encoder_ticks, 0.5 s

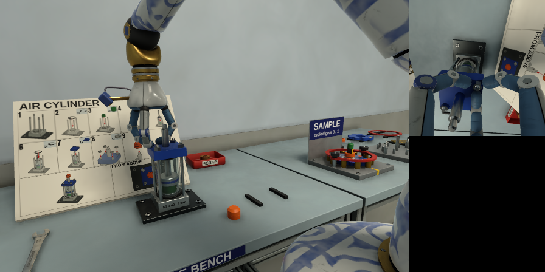R joints -35 33 -22 83 13 66 40, 546 178 1001, 0 0 -100, 87 -49 0, 20, tips 0 -18 132, 15 10 132, -16 8 132. Torso joints 528. Base. Camera 25 334 1126, 85 -49 -20, -51 -86 -4
1654,2426,1803,2996,2195,2796,2506,20,0,-18,132,15,10,132,-16,8,132,528,0,0,2048

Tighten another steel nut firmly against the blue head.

1715,2417,1893,3001,2141,2783,2147,21,0,-18,132,16,10,132,-16,10,132,528,0,0,2048
